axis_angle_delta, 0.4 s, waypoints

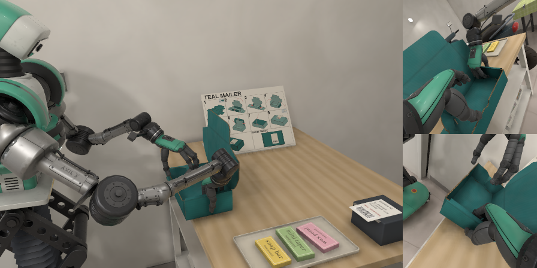R 528 -106 27, 0 -7 -100, -4 100 -7, 4, tips 17 43 122, 22 62 125, 5 62 124, -12 62 121, -28 61 109. L 460 22 115, 16 -18 -97, -80 56 -23, 82, tips 15 -1 124, 21 -96 125, 4 -99 125, -12 -100 122, -28 -100 104. Base. Camera 271 -985 624, 25 91 -35, 96 -28 -5

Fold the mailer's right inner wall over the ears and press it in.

right position: -1.0 -4.1 0.0; rotation: 0.11 -0.08 -0.99 0.7; gripper: 0.0; thumb: 0.1 2.1 -1.0; index: -0.2 -1.4 -0.5; middle: 0.0 -0.6 -0.3; ring: 0.0 -0.1 -0.1; little: 0.0 -0.1 0.0
left position: -1.3 -11.2 0.4; rotation: -0.08 0.10 0.99 17.3; gripper: 6.5; thumb: 0.0 -1.0 0.0; index: 0.0 0.8 0.0; middle: 0.0 0.8 0.0; ring: 0.0 0.8 0.0; little: 0.0 0.8 0.3
base: 0.0 0.0 0.0
